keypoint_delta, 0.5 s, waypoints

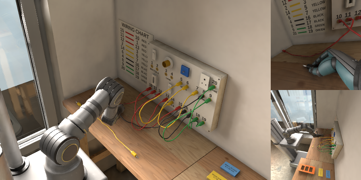R -114 983 1243, -43 59 69, 85 0 53, 2, tips 14 29 105, 13 50 106, 6 37 62. Base. Camera 993, 0 57 82, 100 0 0

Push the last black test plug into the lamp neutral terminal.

R496485485501500499493500495t501520492i503480491m500500495 B500500500
